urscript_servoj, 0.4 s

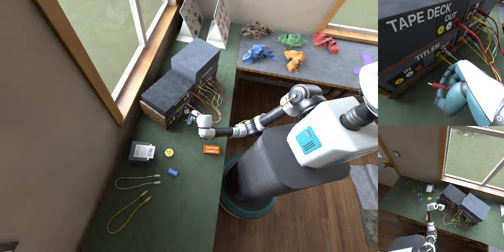R joints 17 5 93 -32 -96 116, 485 -374 80, 47 -6 -88, -38 -91 -14, 1, tips 17 35 106, 19 57 108, 7 45 63, -10 43 56, -22 42 51. Torso joints 345. Base. Camera 624 174 1054, -12 -46 -88, -98 20 3
servoj([0.2983, 0.0828, 1.6162, -0.5591, -1.6741, 2.0234])
rq_move(252)
set_thumb([0.017, 0.035, 0.106])
set_index([0.019, 0.057, 0.108])
set_middle([0.007, 0.045, 0.063])
set_ring([-0.010, 0.043, 0.056])
set_little([-0.022, 0.042, 0.051])
set_torso([0.345])
set_base([0.000, 0.000, 0.0000])

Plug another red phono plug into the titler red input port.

servoj([0.4711, 0.0545, 1.2427, -0.6906, -1.7432, 2.3169])
rq_move(255)
set_thumb([0.018, 0.039, 0.104])
set_index([0.020, 0.052, 0.106])
set_middle([0.007, 0.044, 0.062])
set_ring([-0.010, 0.044, 0.056])
set_little([-0.021, 0.042, 0.051])
